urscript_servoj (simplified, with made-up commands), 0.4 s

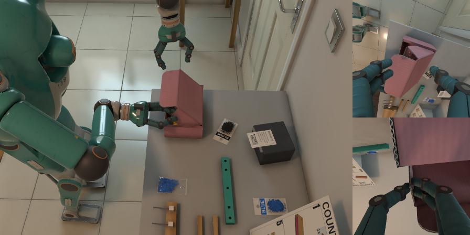R joints 67 35 -97 111 -33 -101 24, 508 -84 115, 100 -5 -6, 5 100 5, 0, tips 0 -7 145, 12 7 146, -12 9 145. L joints 103 54 -84 97 98 -71 -101, 509 88 206, 10 -16 -98, 96 26 5, 70, tips 0 44 145, 12 -43 146, -12 -43 146. Torso joints 466. Base. Camera 543 -802 1073, -2 60 -80, 100 3 0
right: servoj([1.1669, 0.6168, -1.6860, 1.9361, -0.5678, -1.7605, 0.4144])
right: rq_move(255)
right: set_thumb([0.000, -0.007, 0.145])
right: set_index([0.012, 0.007, 0.146])
right: set_middle([-0.012, 0.009, 0.145])
left: servoj([1.8056, 0.9410, -1.4657, 1.6905, 1.7183, -1.2378, -1.7635])
left: rq_move(114)
left: set_thumb([0.000, 0.044, 0.145])
left: set_index([0.012, -0.043, 0.146])
left: set_middle([-0.012, -0.043, 0.146])
set_torso([0.466])
set_base([0.000, 0.000, 0.0000])

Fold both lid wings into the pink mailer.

right: servoj([1.1669, 0.6161, -1.6869, 1.9343, -0.5682, -1.7596, 0.4147])
right: rq_move(254)
right: set_thumb([0.000, 0.007, 0.137])
right: set_index([0.012, -0.006, 0.140])
right: set_middle([-0.012, 0.001, 0.142])
left: servoj([1.8675, 0.5766, -1.4932, 1.2890, 1.8469, -1.4509, -1.9766])
left: rq_move(113)
left: set_thumb([0.000, 0.045, 0.145])
left: set_index([0.012, -0.044, 0.146])
